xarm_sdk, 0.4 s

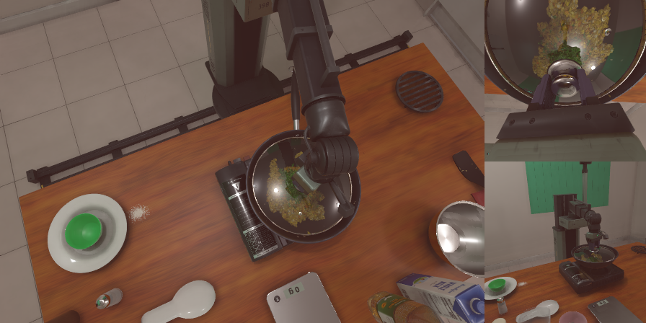R 668 -192 219, 0 0 -100, 28 -96 0, 40. Camera 728 -420 840, -25 15 -96, 41 91 4
arm.set_servo_cartesian([668.2, -191.9, 218.9, -180.0, 0.1, 16.4])
arm.set_gripper_position(362)

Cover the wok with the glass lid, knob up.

arm.set_servo_cartesian([668.4, -191.4, 212.9, -180.0, 0.1, 16.4])
arm.set_gripper_position(272)
